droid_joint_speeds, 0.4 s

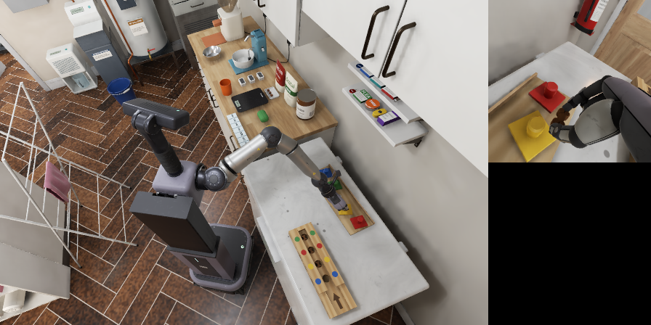R joints 123 42 -65 91 0 -3 97, 136 -710 92, 22 -37 -90, -83 -56 2, 12, tips 13 22 104, 13 56 105, 6 37 53, -8 36 47. Torso joints 818. Base. Camera -449 -487 1267, 54 20 -82, 18 -98 -12

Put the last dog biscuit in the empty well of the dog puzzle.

[0.67, 0.30, -0.60, 0.33, -0.26, 0.47, -0.26, 1.00, 0.000, 0.000, 0.000, 0.000, 0.000, 0.000, 0.000, 0.000, 0.000, 0.000, 0.000, 0.000, 0.000, 0.000, 0.000, 0.000]
